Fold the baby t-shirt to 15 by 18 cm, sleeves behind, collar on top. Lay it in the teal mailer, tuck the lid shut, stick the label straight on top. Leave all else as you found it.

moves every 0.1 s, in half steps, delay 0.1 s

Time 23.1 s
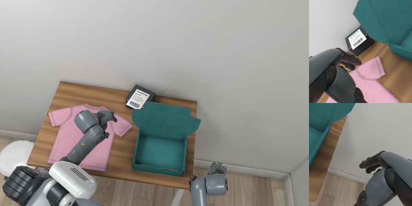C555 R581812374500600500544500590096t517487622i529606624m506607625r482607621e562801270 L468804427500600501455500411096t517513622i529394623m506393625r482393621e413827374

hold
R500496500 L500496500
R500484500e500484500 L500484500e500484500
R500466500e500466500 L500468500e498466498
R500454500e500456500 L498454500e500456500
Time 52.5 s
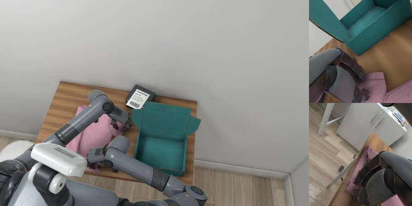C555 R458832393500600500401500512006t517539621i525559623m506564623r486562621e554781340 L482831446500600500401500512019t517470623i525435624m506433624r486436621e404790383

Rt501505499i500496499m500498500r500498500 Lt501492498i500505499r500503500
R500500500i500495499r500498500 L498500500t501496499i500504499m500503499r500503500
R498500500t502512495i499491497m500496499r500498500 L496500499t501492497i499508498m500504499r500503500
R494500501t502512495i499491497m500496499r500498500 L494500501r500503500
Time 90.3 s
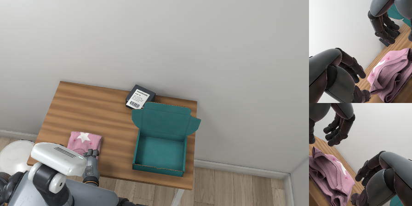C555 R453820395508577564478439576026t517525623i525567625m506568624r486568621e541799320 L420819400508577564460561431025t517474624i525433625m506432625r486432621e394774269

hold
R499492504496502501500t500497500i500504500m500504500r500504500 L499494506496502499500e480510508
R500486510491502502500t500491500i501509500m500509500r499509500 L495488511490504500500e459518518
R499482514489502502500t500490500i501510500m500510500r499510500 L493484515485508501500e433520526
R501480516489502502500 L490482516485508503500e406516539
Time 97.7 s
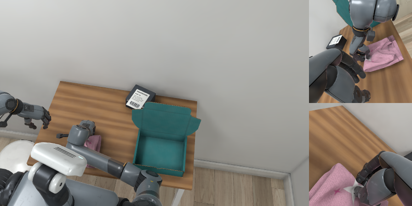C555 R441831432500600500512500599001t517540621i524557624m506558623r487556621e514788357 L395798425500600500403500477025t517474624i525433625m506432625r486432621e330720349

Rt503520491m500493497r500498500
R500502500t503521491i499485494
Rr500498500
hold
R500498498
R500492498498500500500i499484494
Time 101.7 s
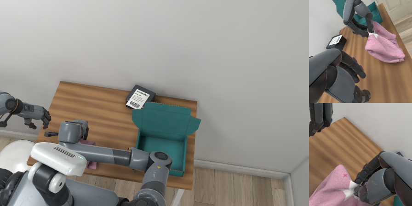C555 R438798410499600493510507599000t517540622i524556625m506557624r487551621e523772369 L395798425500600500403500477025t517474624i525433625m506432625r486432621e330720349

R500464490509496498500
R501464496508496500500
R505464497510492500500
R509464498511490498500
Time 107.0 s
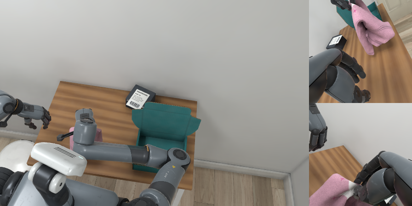C555 R447776412497599514481486597000t517540622i524556625m506557624r487551621e538764368 L395798425500600500403500477025t517474624i525433625m506432625r486432621e329755344

Le533588499
Le538584502
Le544580505
Le551578509
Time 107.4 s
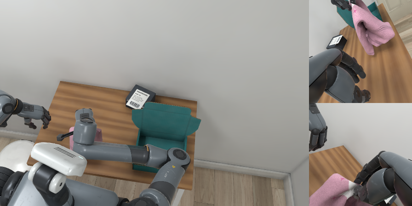C555 R447776412497599514481486597000t517540622i524556625m506557624r487551621e538764368 L395798425500600500403501477025t517474624i525433625m506432625r486432621e338774343

R502498500500498500500 Le553568510
R510496502500494500500
R520492502500490500500 L502498500500502500500
R524490501500488500500 L502498498
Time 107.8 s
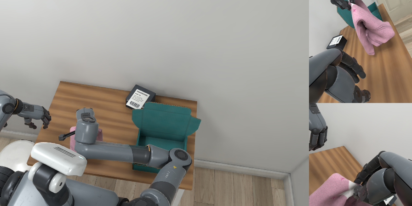C555 R448776412497599514478486597000t517540622i524556625m506557624r487551621e539763368 L396798425501600500403501477025t517474624i525433625m506432625r486432621e345783344

R526488502500488500500 L504498499
R530488504500486500500 L505498497
R532488505500484500500 L507496497500500498500
R536488504500484500500 L509496498
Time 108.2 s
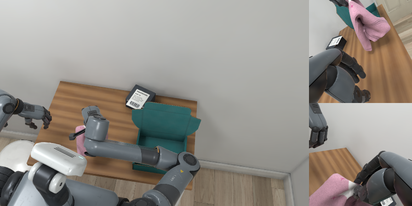C555 R454773413496599513468486594000t518540622i524556625m506557624r487551621e546763364 L396797424501600500403501478025t517474624i525433625m506432625r486432621e344783345

R538486502500482500500 L511498496500500498500
R542486503500480500500e544486467 L511498496500500498500
R544488503500480500500e545484463 L513498497501500496500
R547490502500480500500 L515498495e509510498
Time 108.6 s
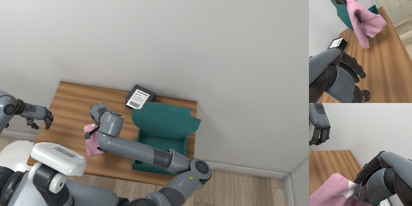C555 R464770414494599513453486587000t518540622i524556625m506557624r487551621e557760355 L399797424503600501403503478025t517474624i525433625m506432625r486432621e345783344

R549490502500480500500 L516500493500500498500
R551492503500480500500 L518500494501500496500
R553492501500478500500 L517498496
R555494500498476500500r500499500 L522498494501500496500
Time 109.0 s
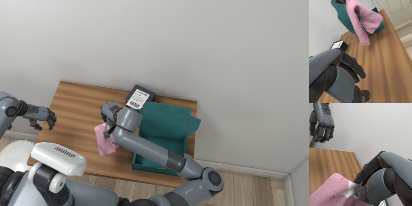C555 R475768414492599512440486579000t518540622i524556625m506557624r487551621e566758345 L403796423505600501403505478025t517474624i525433625m506432625r486432621e347785344

R560496499498476500500 L524500493501500496500
R564498500498476498500 L526500491501500496500
R567498500498474498500 L531500490501500496500
R570498499497472497500 L535500491501500494500
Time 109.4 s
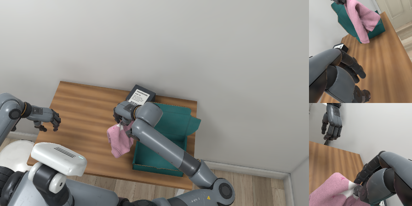C555 R487768414491599509428487568000t518540622i524556625m506557624r487550621e571755337 L408796421508600502403508478025t517474624i525433625m506432625r486432621e347786344

R572498497495474495500 L537500492501500494500
R570498497497474495500 L541500489501500494500
R570498497497474495500 L543500489501500494500
R570498497497474493500 L546500487501500494500
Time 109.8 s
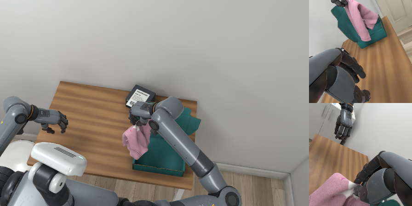C555 R505767413492600505414491550000t518540622i524556625m506557624r487550621e575751329 L418797418512599503403513478025t517474624i525433625m506432625r486432621e350789343

R568500496495476493500 L550500488502500492500
R566500496495480493500 L552500487502500492500
R562498497497482493500 L552500487503500495500
R556498496497482495500 L554500487503500495500
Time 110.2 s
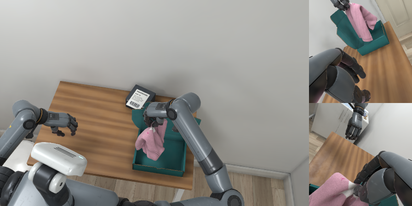C555 R520767412496600502406496535000t518540622i524556625m506557624r487550621e576749327 L430797416517598504404518478025t517474624i525433625m506432625r486432621e352791344

R554500495497484495500 L556502486502500492500e522518503
R552500497499488496500 L556502486502500492500
R547500498499488496500 L556500486502500492500
R544500495499488496500 L556500486502498492500
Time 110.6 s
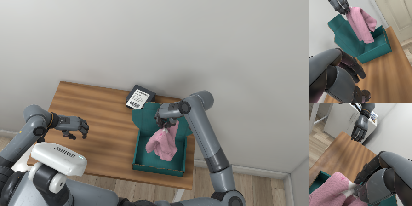C555 R531767411498600501403498525000t518540622i524556625m506557624r487550621e576748327 L443797413522597505405523478025t517474624i525433625m506432625r486432621e357794346

R542500497499490496500 L556502486502500492500
R540500496497492495500 L556500486502500492500
R537500498499492496500 L554500485501500494500
R533502497499492496500 L552502487501500494500
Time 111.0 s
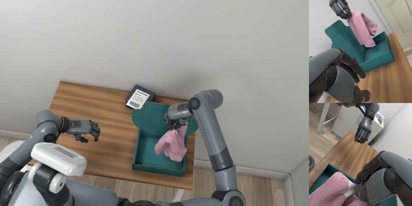C555 R539767410501600500402501519000t518540622i524556625m506557624r487550621e576747327 L454797410527596506406527478025t517474624i525433625m506432625r486432621e360796347

R531500497499494496500 L550502486502500492500e529516500
R529500498499494496500 L548502488501500494500e529516498
R525500497501496496500 L543502489503500495500e526512504
R521500498501496496500 L541502490503500495500
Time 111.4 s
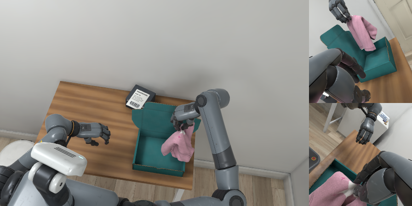C555 R546767410504600499401504514000t518540622i524556625m506557624r487550621e577746327 L465797407531595507408532479025t517474624i525433625m506432625r486432621e366799348

R519500498 L535500491501500496500
L520500494
L504500499500500498500
hold
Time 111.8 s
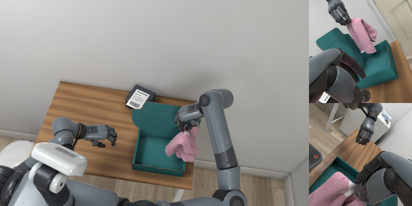C555 R550768409505600500401505512000t518540622i524556625m506557624r487550621e577746327 L471798405533594508408534479025t517474624i525433625m506432625r486432621e370801349

hold
hold
hold
hold
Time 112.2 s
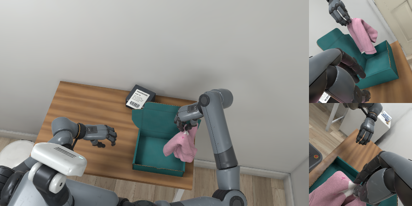C555 R549768409505600500401505512000t518540622i524556625m506557624r487550621e577746327 L471798405533594508408534479025t517474624i525433625m506432625r486432621e370801349

hold
hold
hold
hold
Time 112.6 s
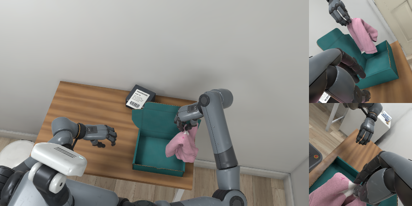C555 R549768409505600500401505512000t518540622i524556625m506557624r487550621e577746327 L471798405533594508408534479025t517474624i525433625m506432625r486432621e370801349

hold
hold
hold
hold
